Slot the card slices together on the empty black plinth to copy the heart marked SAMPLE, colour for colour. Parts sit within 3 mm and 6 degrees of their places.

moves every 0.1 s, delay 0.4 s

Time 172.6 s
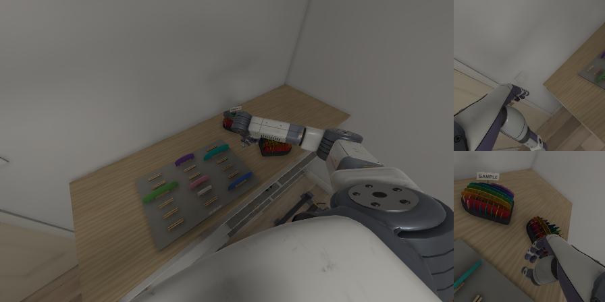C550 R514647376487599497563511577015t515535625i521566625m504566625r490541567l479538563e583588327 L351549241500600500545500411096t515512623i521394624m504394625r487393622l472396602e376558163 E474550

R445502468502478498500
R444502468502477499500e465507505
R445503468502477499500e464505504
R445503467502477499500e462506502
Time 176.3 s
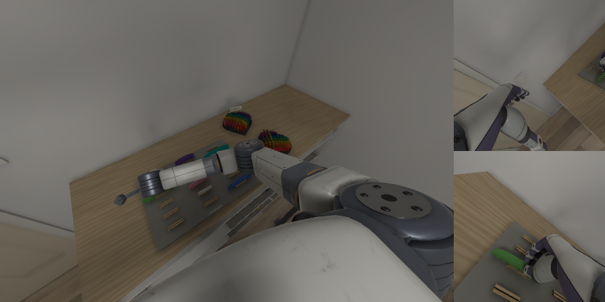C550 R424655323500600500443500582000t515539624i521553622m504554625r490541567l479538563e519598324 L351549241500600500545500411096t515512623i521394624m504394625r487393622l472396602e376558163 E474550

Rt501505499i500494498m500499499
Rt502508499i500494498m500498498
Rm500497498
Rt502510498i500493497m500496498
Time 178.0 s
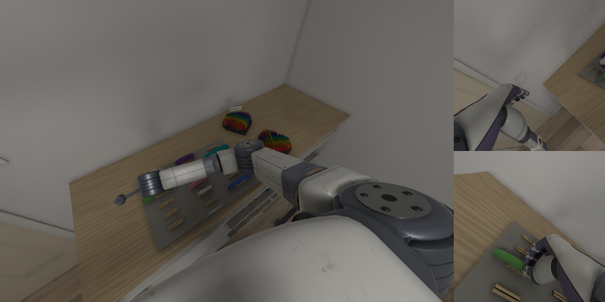C550 R424655323500600500443500582000t516539624i522551622m505552624r490541567l479538563e519598324 L351549241500600500545500411096t515512623i521394624m504394625r487393622l472396602e376558163 E474550

R523475513499511500500e515491511
R538482522499517500500e527494513
R550490530499522501500e537499512
R557496533498524500500e542502509
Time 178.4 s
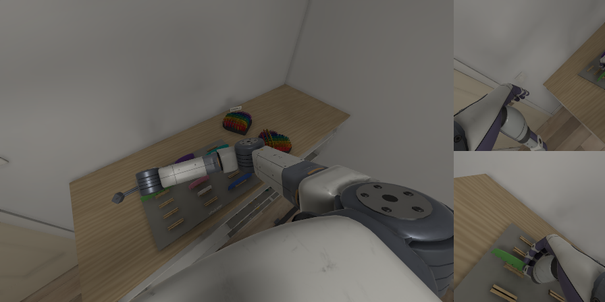C550 R427647325500600499448500585000t515540624i522551622m505553625r490541567l479538563e520596326 L351549241500600500545500411096t515512623i521394624m504394625r487393622l472396602e376558163 E474550

R558496533498524500500e543501507
R558496532499524500500e543499505
R557496532499523500500e542498503
R557496533498524500500e541496501
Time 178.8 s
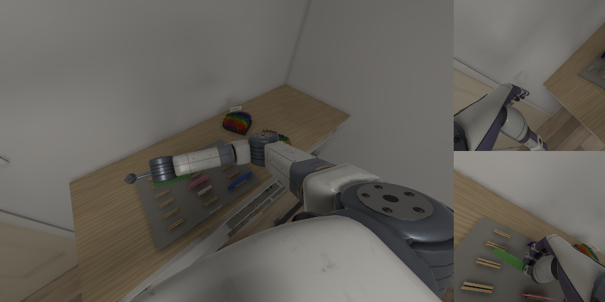C551 R445643336499600498473501596000t515540624i522551622m505553625r490541567l479538563e535595331 L351549241500600500545500411096t515512623i521394624m504394625r487393622l472396602e376558163 E474550

R557496533498524500500e539495500
R557495533499524500500e538493499
R557496532499523500500e537493497
R556496532499523500500e534492496
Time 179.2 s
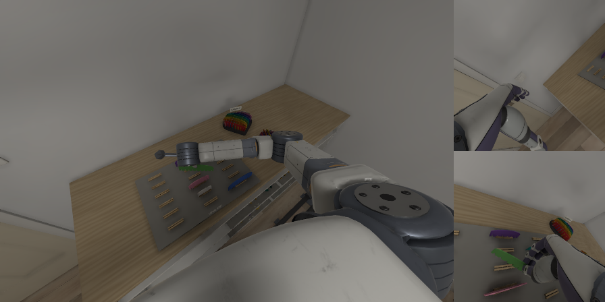C550 R471641350497600497509504600000t515540624i522551622m505553625r490541567l479538563e553594332 L351549241500600500545500411096t515512623i521394624m504394625r487393622l472396602e376558163 E474550

R558495533499524500500e532490495
R556495532498524500500e530489495
R556496532498523500500e527489495
R557496532499523500500e524490495
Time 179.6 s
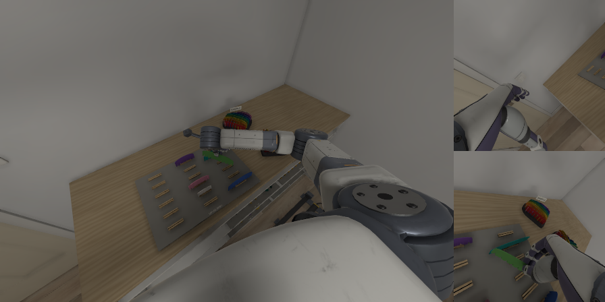C551 R496639364495600496543506590000t515540624i522551622m505553625r490541567l479538563e570591331 L351549241500600500545500411096t515512623i521394624m504394625r487393622l472396602e376558163 E474550

R556495532499523500500e521490495
R557495533499524501500e517490496
R557495533499524501500e513490497
R557495532499524500500e509490499
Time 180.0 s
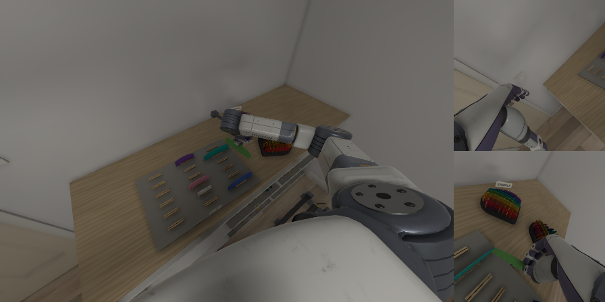C550 R520637378492600496571508570000t515540624i522551622m505553625r490541567l479538563e582586329 L351549241500600500545500411096t515512623i521394624m504394625r487393622l472396602e376558163 E474550

R557496532499523500500
R552500529499521500500
R544505525499519500500
R533507519500514500500
